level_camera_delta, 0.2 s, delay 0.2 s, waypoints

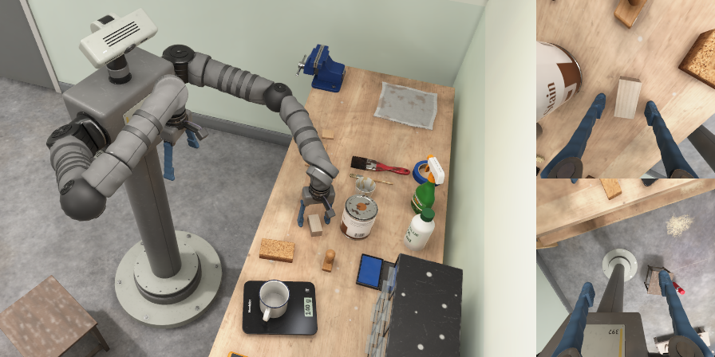R -221 1020 927, 0 100 0, -41 0 -91, 124. L 195 1320 934, 0 100 0, -99 0 -15, 78. Camera 1344, 2 76 65, 100 -3 0

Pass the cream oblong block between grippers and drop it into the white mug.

R500500500 L500503500500500500460
